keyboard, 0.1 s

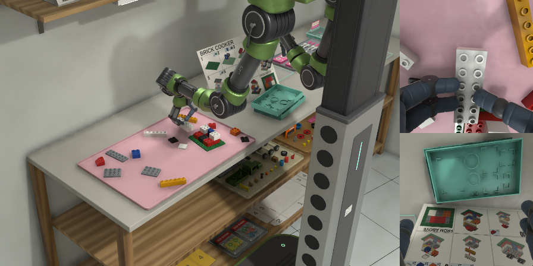R 352 1037 2297, 0 100 0, -61 0 -79, 126, tips 0 -75 146, 12 74 147, -12 74 147. L -54 1202 2009, 1 100 1, 79 -2 61, 14, tips 0 16 129, 12 -15 131, -12 -15 131. Base. Camera 2034, 1 53 85, 100 -1 0

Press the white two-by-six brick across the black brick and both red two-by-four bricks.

L> d17 r3 s17 x14 thumb 0 -1 0 middle 0 1 0
